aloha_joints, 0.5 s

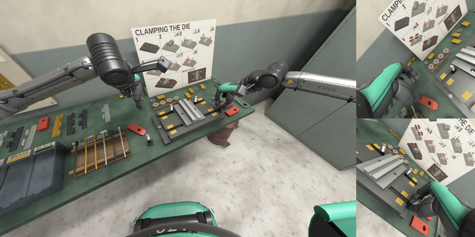R joints 111 73 -111 115 -101 44 -163, 508 -236 60, 0 0 -100, 87 49 0, 1, tips 15 39 124, 24 53 126, 6 56 126, -10 43 56, -22 42 51. L joints 82 43 -68 123 48 -101 77, 479 98 133, 0 1 -100, -99 -15 0, 31, tips 15 -24 124, 24 -69 125, 6 -70 125, -10 -41 66, -21 -39 59. Torso joints 229. Base. Camera 144 -8 425, 64 -7 -76, -9 -100 1
[1.434, 0.745, -1.186, 2.153, 0.846, -1.759, 1.349, 0.32, 0.015, -0.024, 0.124, 0.024, -0.069, 0.125, 0.006, -0.070, 0.125, -0.010, -0.041, 0.066, -0.021, -0.039, 0.059, 1.941, 1.272, -1.945, 2.007, -1.755, 0.775, -2.843, 0.01, 0.015, 0.039, 0.124, 0.024, 0.053, 0.126, 0.006, 0.056, 0.126, -0.010, 0.043, 0.056, -0.022, 0.042, 0.051, 0.229, 0.000, 0.000, 0.000]

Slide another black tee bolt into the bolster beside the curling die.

[1.434, 0.746, -1.186, 2.153, 0.846, -1.758, 1.349, 0.32, 0.016, -0.024, 0.124, 0.024, -0.070, 0.126, 0.006, -0.070, 0.125, -0.010, -0.041, 0.066, -0.021, -0.039, 0.059, 1.930, 1.252, -1.942, 2.050, -1.818, 0.781, -2.752, 0.00, 0.016, 0.051, 0.120, 0.022, 0.047, 0.124, 0.006, 0.049, 0.122, -0.010, 0.043, 0.056, -0.021, 0.041, 0.051, 0.229, 0.000, 0.000, 0.000]
